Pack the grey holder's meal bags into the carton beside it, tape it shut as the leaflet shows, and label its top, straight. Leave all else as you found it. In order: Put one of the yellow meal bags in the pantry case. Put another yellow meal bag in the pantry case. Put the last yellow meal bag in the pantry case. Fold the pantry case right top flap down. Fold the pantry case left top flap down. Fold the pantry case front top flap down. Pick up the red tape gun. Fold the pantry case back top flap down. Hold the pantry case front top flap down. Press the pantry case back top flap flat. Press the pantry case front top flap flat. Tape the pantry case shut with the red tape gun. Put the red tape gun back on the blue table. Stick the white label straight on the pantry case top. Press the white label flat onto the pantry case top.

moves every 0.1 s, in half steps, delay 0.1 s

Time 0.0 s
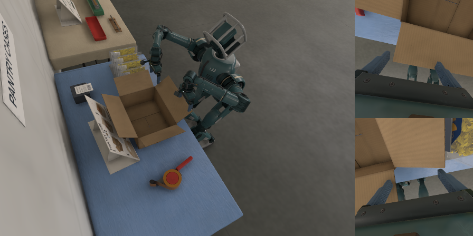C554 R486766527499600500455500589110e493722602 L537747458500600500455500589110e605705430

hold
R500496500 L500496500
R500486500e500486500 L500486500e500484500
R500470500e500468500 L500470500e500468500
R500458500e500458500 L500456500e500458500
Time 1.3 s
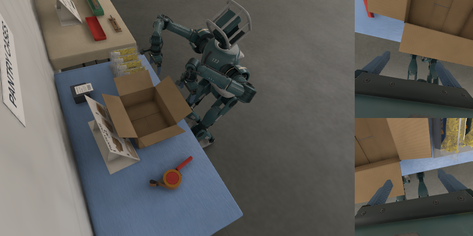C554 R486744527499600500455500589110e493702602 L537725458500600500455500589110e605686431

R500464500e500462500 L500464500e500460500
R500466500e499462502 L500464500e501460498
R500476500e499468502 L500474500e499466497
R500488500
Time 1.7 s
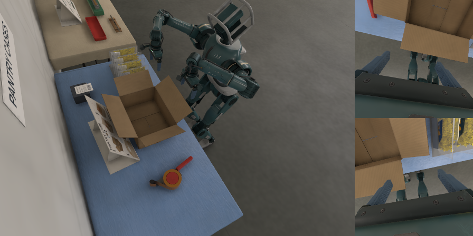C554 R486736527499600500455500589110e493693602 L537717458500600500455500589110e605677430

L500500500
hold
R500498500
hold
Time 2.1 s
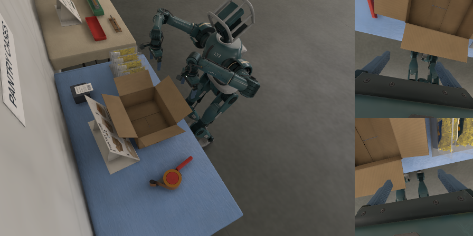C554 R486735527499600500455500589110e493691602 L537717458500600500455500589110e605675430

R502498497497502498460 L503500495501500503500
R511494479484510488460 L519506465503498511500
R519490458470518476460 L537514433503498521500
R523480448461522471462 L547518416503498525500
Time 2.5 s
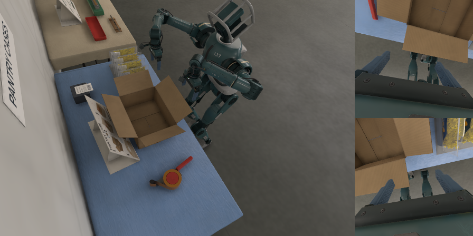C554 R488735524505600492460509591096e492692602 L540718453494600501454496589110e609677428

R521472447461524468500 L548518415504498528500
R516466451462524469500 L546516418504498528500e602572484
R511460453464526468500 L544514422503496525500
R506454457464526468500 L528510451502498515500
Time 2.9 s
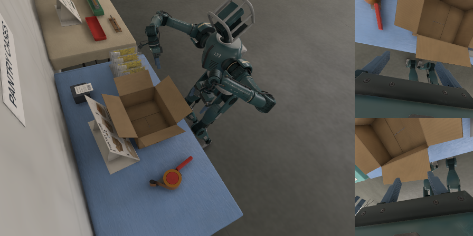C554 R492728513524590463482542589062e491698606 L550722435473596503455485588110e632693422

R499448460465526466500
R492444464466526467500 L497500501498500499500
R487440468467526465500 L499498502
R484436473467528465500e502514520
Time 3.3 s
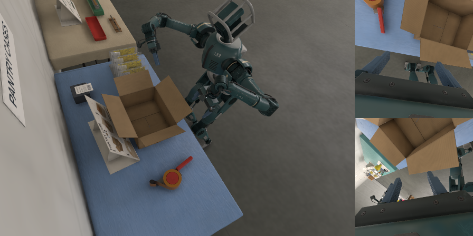C554 R492717505534569436512564576062e491703609 L553723431469595503455482587110e639699422

R479436477467528465500e501514517
R470432484468526464500e500516514
R464432489468526464500
R459430493468528464500
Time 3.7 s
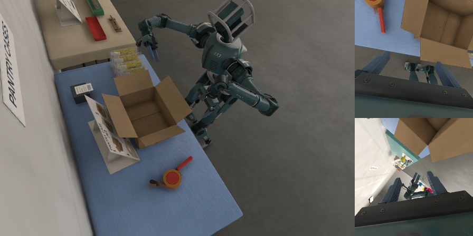C554 R487703500535543417545571555062e491706612 L553722431469595503455483587110e639699422

R455432500471526463500
R449432506471526463500
R443434512471526463500
R439434518469526462500
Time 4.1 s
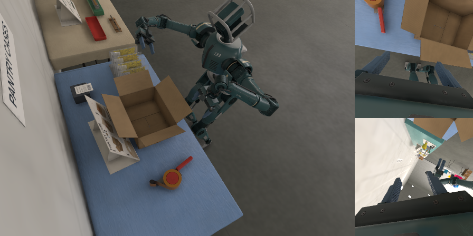C554 R477688500525515404572563528062e491710616 L553723431469595503455483587110e639699422

R436438524471526460500
R429442531471526460500
R427446537472524461500
R424450542471524460500
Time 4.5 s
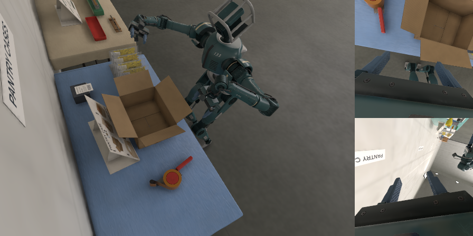C554 R462675506506489401591541501062e492713619 L553723431469595503455483587110e639699422

R425454548472524461500
R421462555472524461500
R421464559471524460500
R422474564471522460500
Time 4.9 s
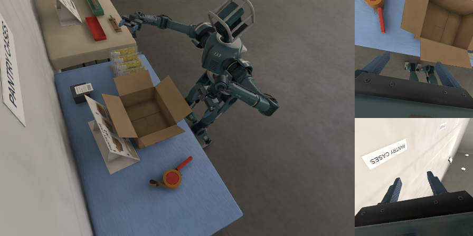C554 R445665516483471406597510479062e493714623 L553723431469595503455483587110e639699422

R422478569471522460500
R420486575471524460500
R424490577471522460500
R426498581471522460500
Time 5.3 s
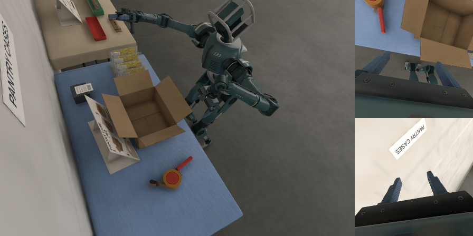C554 R427661531457461418590475465062e495715627 L553723431469595503455483587110e639699422

R428504585469522459500
R432510587468522461500
R433518588469522462500
R439524589471520460500e512486522
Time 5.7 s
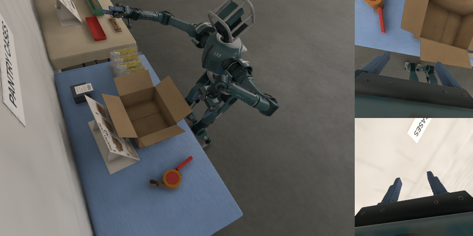C554 R412662549434461436571442461062e498712633 L553723431469595503455483587110e639699422

R443528594469520459500e514488523
R447536592468522461500e513488520
R453540591468522461500
R459548592468520461500
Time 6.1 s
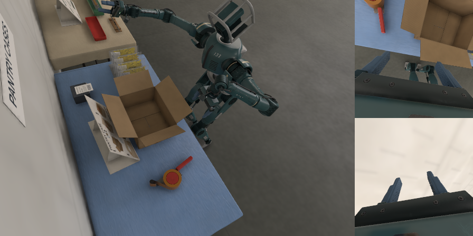C554 R399669569415472456544416469062e500709638 L553723431469595503455483587110e639699422

R467550590469520462500
R473556589469520462500
R478558585469520462500
R485562585468522461500
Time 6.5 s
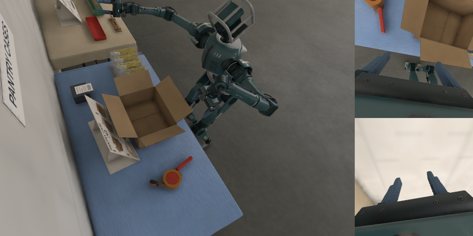C554 R392681588404491474513402486062e504708643 L553723431469595503455483587110e639699422

R491564582467522463500
R499566577467520463500
R504568573468520461500
R512568571468520461500
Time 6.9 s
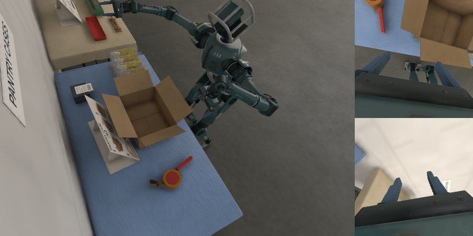C554 R390695606402515489484402510062e507709646 L553723431469595503455483587110e639699422

R518570565468520461500
R526570564468520461500
R532568555468520461500
R538566552468520461500
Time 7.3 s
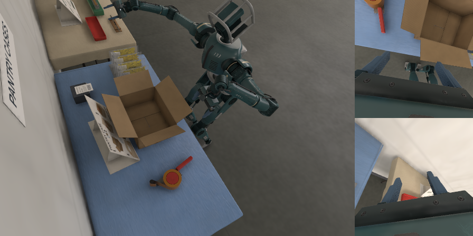C554 R394710620409542497460416536062e510710650 L553723431469595503455483587110e639699422

R544564546469520459500
R551560543469520459500
R557556538469518459500e517496515
R561550534471518460500
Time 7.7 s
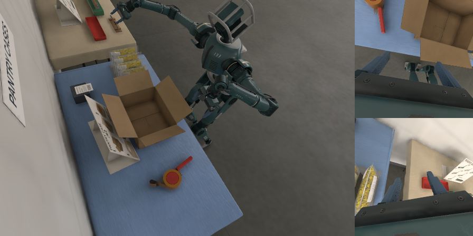C554 R404723630426567497446442560062e513711653 L553723431469595503455483587110e639699422

R566546527469518459500
R572542524470518458500
R577534520471516456500
R582526516471514456500
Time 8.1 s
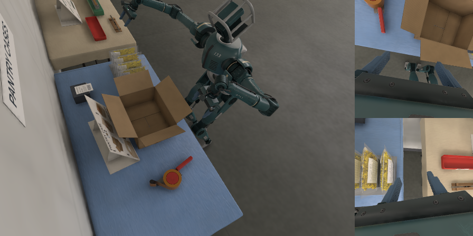C554 R419733636449585489442475578062e517711657 L553723431469595503455483587110e639699422

R580518512473512460500
R552510507484508473500
R518504502
hold
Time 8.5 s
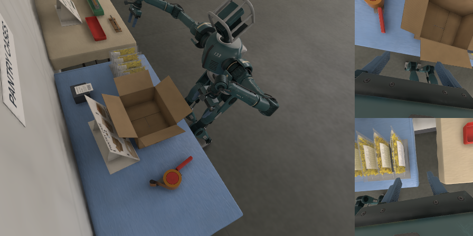C554 R432736639469593479446501584062e520711660 L553723431469595503455483587110e639699422

hold
R500500500 L500500500
B502503498
B506509496
B511516493
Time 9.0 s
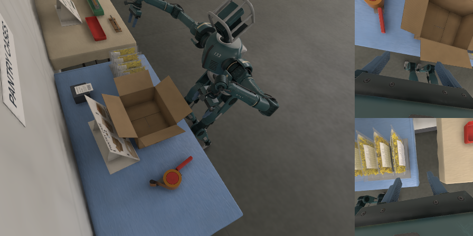C554 R432736639469593479446501584062e520711659 L553722431469595503455483588110e638699422

B515522490
B519526487
B521530485
B523533484
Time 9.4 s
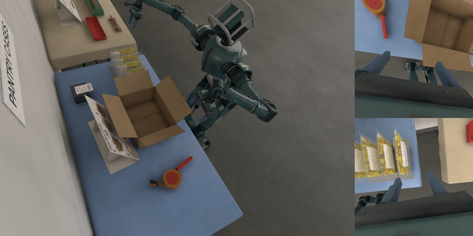C554 R434736633468593480448501585062e522711651 L548723422469595504457483589110e633699411

B524535483
B524534483
B524533484
B522531485
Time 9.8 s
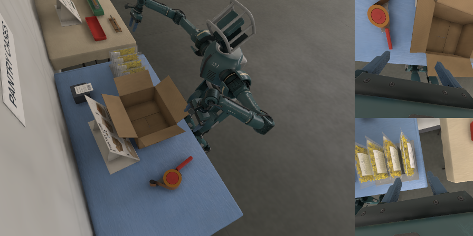C554 R435736624467593482452501588062e524711637 L539723407470595506462483591110e624699392

B519528486
B516523488
B512517492
B508511495
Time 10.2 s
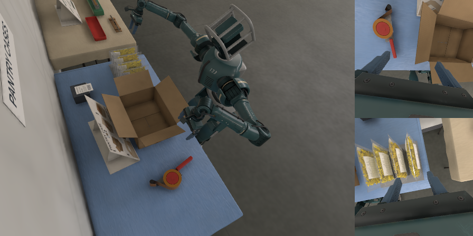C554 R436736616466593483456500590062e526711626 L531723395470595507466482592110e615699376

B504506497
hold
hold
hold
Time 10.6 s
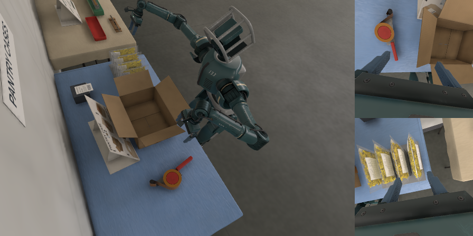C554 R436736614466593483457501590062e526711623 L528723392470595507467483593110e612699372

hold
hold
E495500
E474501
E446503
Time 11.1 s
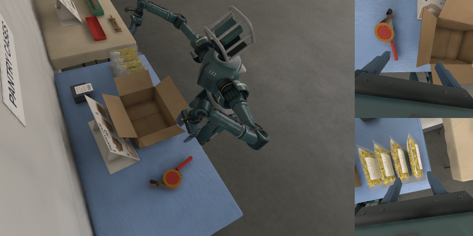C554 R436736614466593483457501590062e526711623 L528723392470595507467483593110e612699372

E425504
E425504
E447502
hold
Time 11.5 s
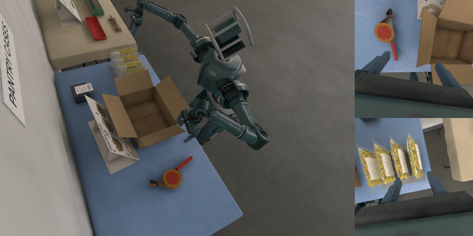C554 R436736614466593483457501590062e526711623 L528723392470595507467483593110e612699372

hold
hold
hold
hold
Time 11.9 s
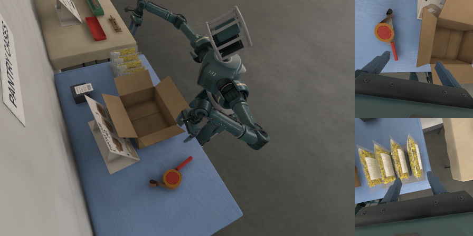C554 R436736614466593483457501590062e526711623 L528723392470595507467483593110e612699372

hold
R486538495
R471576490
R465594488
R467586490
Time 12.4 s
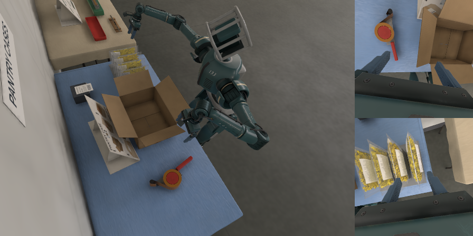C554 R432747613467593483457501590062e525712622 L528723392470595507467483593110e612699372

R480552493
hold
hold
hold
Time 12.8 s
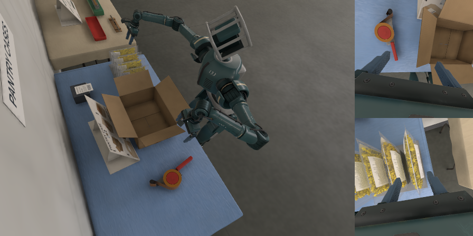C554 R429756611467593483457501590062e522714621 L528723392470595507467483593110e612699372

R488530495502500500500
R477562488
R473576486
R475572488
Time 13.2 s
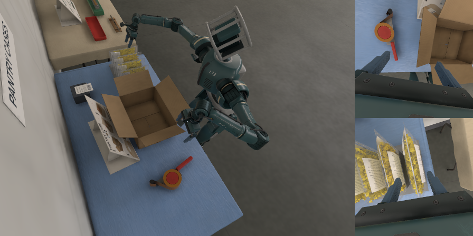C554 R426765610467593484457500590062e521715620 L528723392470595507467483593110e612699372

R477566490
R479562491
R481554491
R482544493
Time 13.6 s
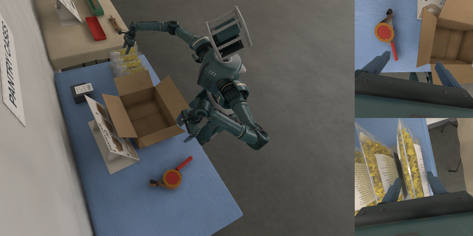C554 R421779607467593484457500590062e515719616 L528723392470595507467483593110e612699372

R490524495
R498508498
hold
hold
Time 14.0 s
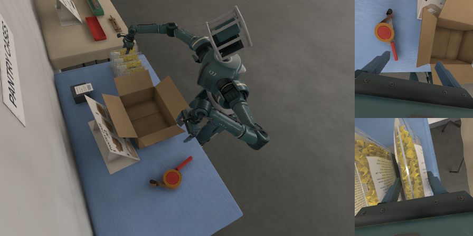C554 R420784606467593484457500590062e512721613 L528723392470595507467483593110e612699372

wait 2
R500500500500500500460
R500500500500500500460
R500500500500500500460
R500500500500500500490
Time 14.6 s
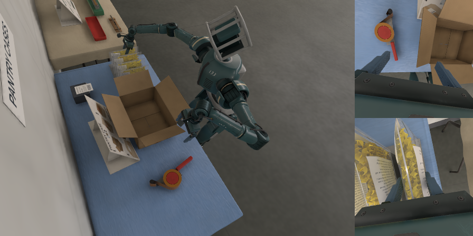C554 R420783606466593484457500590047e513721613 L528723392470595507467483593110e612699372

R500500500500500500490
R500500500500500500490
R500500500500500500490
R500502500500500500490
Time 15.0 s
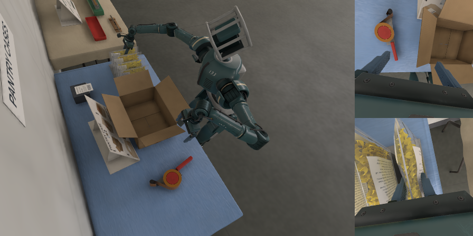C554 R420783606466593484457500590032e513721613 L528723392470595507467483593110e612699372

R498502500500500500490e496492498
R498500500500500500490
R500498500500500500490
R502500500500500500492
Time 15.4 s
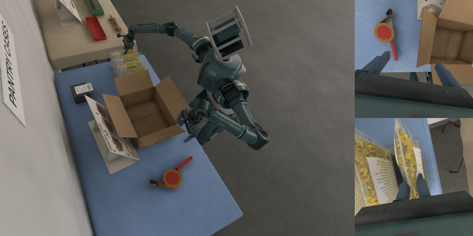C554 R419783606466593484457500590017e512720613 L528723392470595507467483593110e612699372

hold
hold
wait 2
R500500500500500500496
R500494500
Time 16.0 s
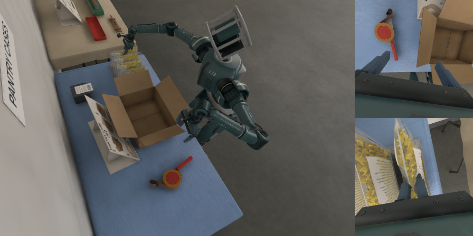C554 R419784606466593484457500590013e512720613 L528723392470595507467483593110e612699372

R500486500
R500476500
R500466500500500500497
R500446500500500500497
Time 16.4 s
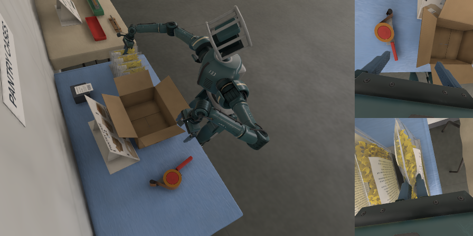C554 R420782606467593484457500590012e513720613 L528723392470595507467483593110e612699372

R502418498500500500497
R504398498
R504394500498500502497
R506390502
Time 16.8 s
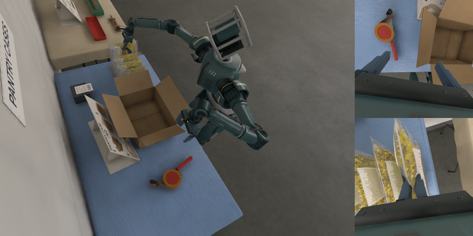C554 R420766606467593484457500590011e514716614 L528723392470595507467483593110e612699372

R508386503
R510384501
R512384499500500498497e489458485
R515398487
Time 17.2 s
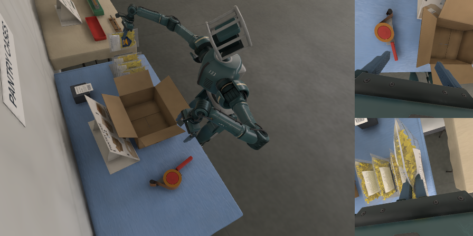C554 R421742607466593483457500590009e513710614 L528723392470595507467483593110e612699372

R520416467
R526444438500498500500
R534468412
R539486396
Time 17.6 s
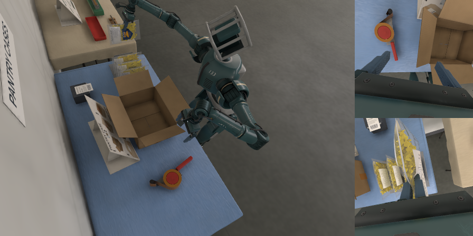C554 R426724600467593483457500590006e512704613 L528723392470595507467483593110e612699372

R542494386
R544498383498500498500
R542500382e494492494
R542500380500498498500
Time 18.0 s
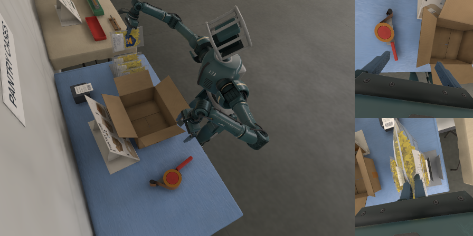C554 R435722577467593484457500590006e514706614 L528723392470595507467483593110e612699372

R542498380
R542500382
R544500381
R544498385498498498500
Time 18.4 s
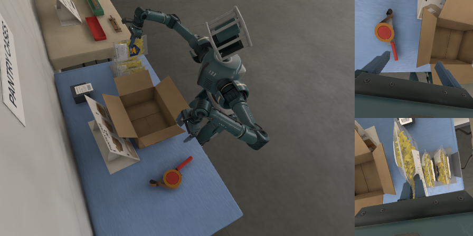C554 R444723552467593484456500590006e510704610 L528723392470595507467483593110e612699372

R544498383
R542498382e460476443
R542498382e460472435
R542498382500500498500e459474425
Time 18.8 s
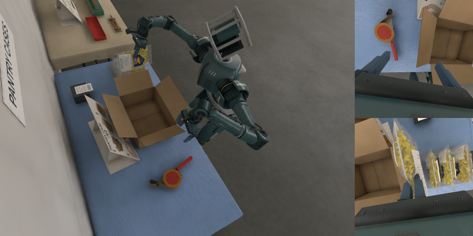C554 R454723527468593484456500590006e501700599 L528723392470595507467483593110e612699372

R544498385e461476417
R542498384e466476412
R544498385500498500500e470478406
R542498384e476480402
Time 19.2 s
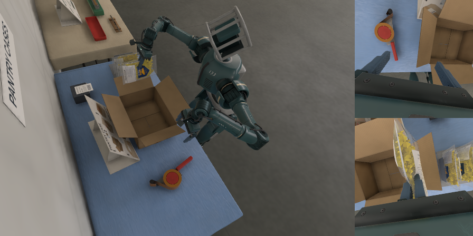C554 R464723502469594484456500590006e493695581 L528723392470595507467483593110e612699372

R542500382e485478397
R542498384500500500500
R544498385
R544498385500498500500
